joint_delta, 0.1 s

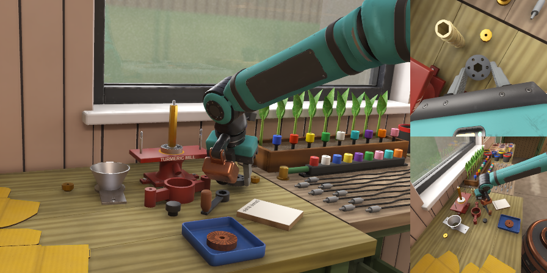R joints -16 9 106 -27 54 -108, 766 111 29, 33 -29 -90, -67 -74 0, 52. Camera -184 552 372, 91 -34 -23, -34 -94 7

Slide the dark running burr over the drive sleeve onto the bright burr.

R496487451517557472490
